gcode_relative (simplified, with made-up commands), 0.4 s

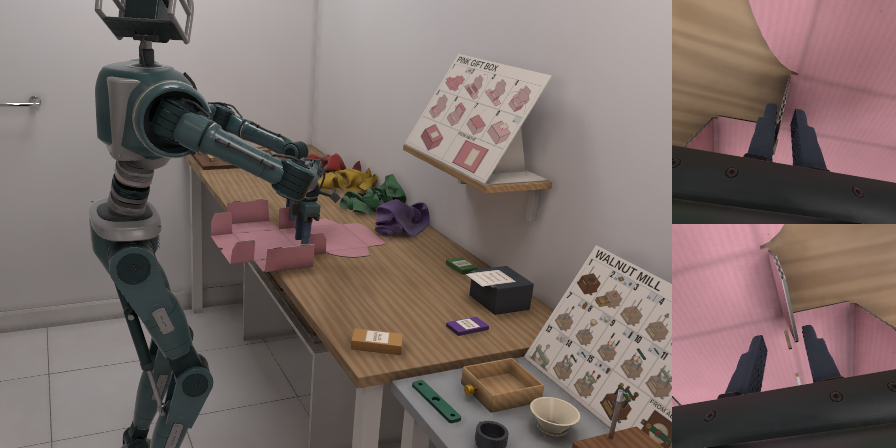R 434 -112 854, -7 1 -100, 0 -100 -1, 38. L 482 110 846, -5 -1 -100, -1 -100 1, 17. Base. Camera -277 -1863 1586, 40 85 -34, 91 -40 6

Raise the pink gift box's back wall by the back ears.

T1 G91 G1 X0.0 Y0.0 Z0.0 A0.0 B0.0 C0.0 S34.0
T2 G91 G1 X-0.8 Y0.3 Z0.9 A0.3 B-0.7 C0.0 S0.0
